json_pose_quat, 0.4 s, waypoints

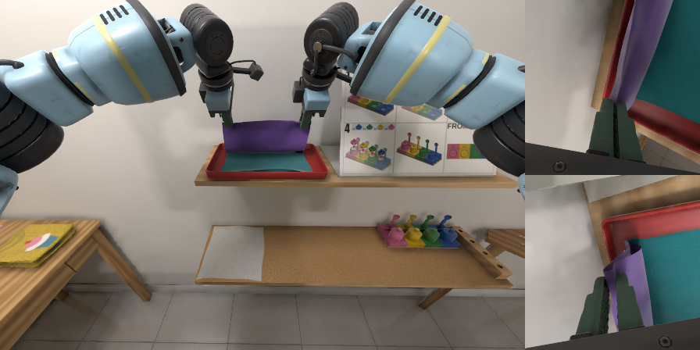R 584 -116 557, 49 1 -87, -87 0 -49, 10. L 585 95 556, 49 -1 -87, -87 0 -49, 2. Base. Head 0 34. Camera 98 0 711, 82 0 -57, 0 -100 0
{"right": {"position": [0.584, -0.116, 0.557], "rotation": [0.182, -0.684, 0.684, -0.178], "gripper": 0.010}, "left": {"position": [0.585, 0.095, 0.556], "rotation": [0.178, -0.682, 0.685, -0.181], "gripper": 0.002}, "base": [0.000, 0.000, 0.000], "head": [0.000, 0.602]}

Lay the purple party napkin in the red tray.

{"right": {"position": [0.554, -0.116, 0.529], "rotation": [0.196, -0.680, 0.680, -0.192], "gripper": 0.007}, "left": {"position": [0.557, 0.095, 0.528], "rotation": [0.192, -0.679, 0.680, -0.198], "gripper": 0.000}}
